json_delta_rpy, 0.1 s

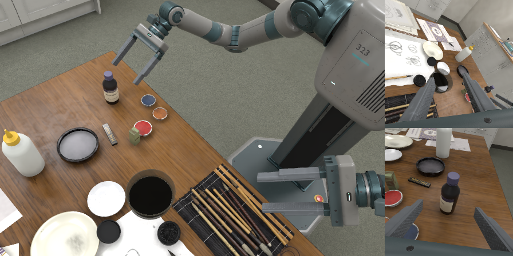R 479 -616 107, 81 3 -59, 4 -100 0, 110. L 564 15 322, 57 -68 -46, -23 -68 70, 60. Camera 881 29 877, -45 -34 -82, -73 68 12

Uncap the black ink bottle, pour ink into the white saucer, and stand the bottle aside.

{"right": {"position": {"x": 10.1, "y": 0.6, "z": -7.5}}}
